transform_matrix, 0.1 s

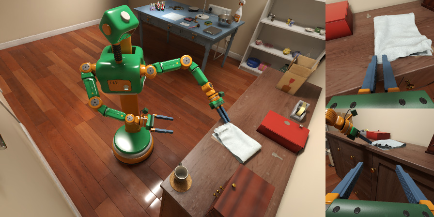R 349 302 829, 9 99 -11, 100 -9 0, 80. L 307 639 819, 72 48 -50, 54 -84 -1, 12. Camera 908 200 1554, -69 6 -72, 4 100 5
right matrix: 0.013 0.996 0.094 0.349 0.108 -0.094 0.990 0.302 0.994 -0.003 -0.109 0.829; gripper: 0.080
left matrix: 0.424 0.544 0.724 0.307 0.265 -0.839 0.476 0.639 0.866 -0.010 -0.500 0.819; gripper: 0.012

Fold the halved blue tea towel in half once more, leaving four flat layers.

left matrix: 0.424 0.545 0.723 0.307 0.265 -0.838 0.476 0.639 0.866 -0.010 -0.500 0.813
